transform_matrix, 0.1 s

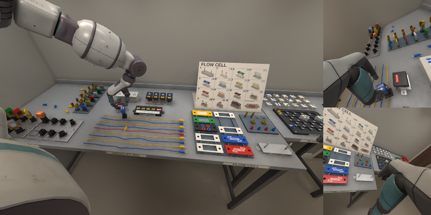R 629 -230 222, 0 0 -100, 100 0 0, 119, tips 21 -14 152, 30 130 154, 6 130 155. L 523 579 100, 0 0 -100, 83 -56 1, 21, tips 22 -29 153, 22 -87 155, 9 -54 93. Base. Head 36 40. Camera 198 50 561, 62 45 -64, 59 -81 0
right matrix: 0.000 1.000 0.001 0.629 1.000 0.000 0.000 -0.230 0.000 0.001 -1.000 0.222; gripper: 0.119; thumb: 0.021 -0.014 0.152; index: 0.030 0.130 0.154; middle: 0.006 0.130 0.155
left matrix: 0.562 0.827 0.003 0.523 0.827 -0.562 -0.005 0.579 -0.002 0.005 -1.000 0.100; gripper: 0.021; thumb: 0.022 -0.029 0.153; index: 0.022 -0.087 0.155; middle: 0.009 -0.054 0.093
base: 0.000 0.000 0.000
head: 0.628 0.699

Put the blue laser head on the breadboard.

right matrix: 0.000 1.000 0.000 0.629 1.000 0.000 -0.001 -0.230 -0.001 0.000 -1.000 0.222
left matrix: 0.597 0.802 -0.002 0.525 0.802 -0.597 0.002 0.575 0.001 -0.003 -1.000 0.086
